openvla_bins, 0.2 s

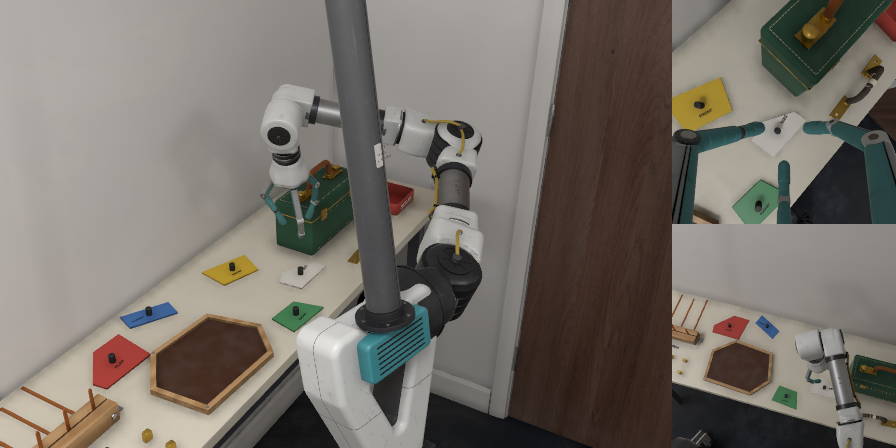R -88 -2 1805, 7 68 73, 96 15 -24, 53, tips 0 -33 200, 28 17 200, -28 17 200. Base. Camera 1861, 0 -86 -51

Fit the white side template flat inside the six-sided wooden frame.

129 138 135 112 132 136 78 128 128 128 128 128 128 128 128 128 128 128 128
